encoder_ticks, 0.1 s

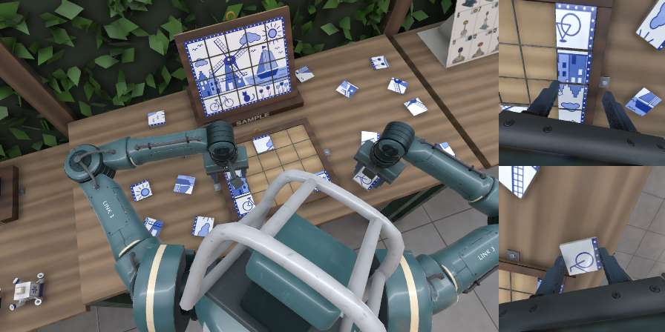R joints 85 64 -75 124 93 -100 -80, 370 -257 57, 1 -1 -100, -65 -76 0, 54. L joints 95 42 -87 122 97 -93 92, 362 131 57, 0 0 -100, -21 98 0, 69. Torso joints 266. Base. Camera 4 25 864, 43 6 -90, 5 -100 -4
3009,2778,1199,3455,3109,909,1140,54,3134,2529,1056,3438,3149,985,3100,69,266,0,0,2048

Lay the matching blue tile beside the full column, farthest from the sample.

3032,2685,1182,3477,3124,906,1313,46,3134,2599,1051,3366,3139,976,2781,69,266,0,0,2048
